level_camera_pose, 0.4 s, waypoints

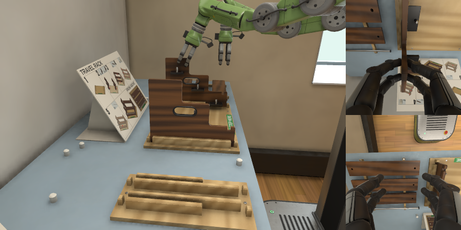R 261 252 1355, 0 100 0, -13 0 -99, 82, tips 18 -49 147, 18 49 147, -18 49 147, -18 -49 147. L 47 234 1212, -40 91 4, -13 -2 -99, 4, tips 18 11 145, 18 -9 144, -18 -8 144, -18 11 144. Base. Camera 458, 0 38 93, 100 0 0
R565563589500600500487500401082t500500500i500500500m500500500r500500500 L512559553460591504487498401004t500500500i500500500m500500500r500500500 B500500500

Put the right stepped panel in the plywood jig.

Rr500499500 L512559553459591504487498401000t500478488i500530481m500530481r500469481
